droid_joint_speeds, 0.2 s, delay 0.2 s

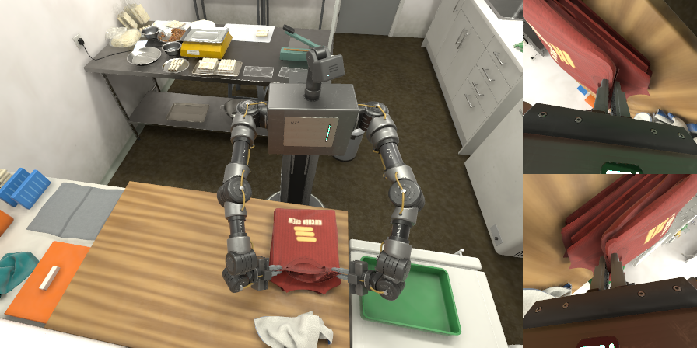R joints 86 7 -126 29 -52 81 56, 626 -114 79, -36 71 -61, -86 0 51, 6. L joints 88 12 -124 41 -39 74 69, 624 107 79, -36 -71 -61, 86 1 -51, 7. Torso joints 774. Base. Camera 968 -126 1143, -60 -6 -79, -6 100 -3

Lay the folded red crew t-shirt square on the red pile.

[-0.12, -0.07, -0.13, -0.27, 0.47, 0.17, 0.37, 0.95, -0.13, -0.15, -0.17, -0.41, 0.29, 0.29, 0.19, 0.95, 0.001, 0.000, 0.000, 0.00]
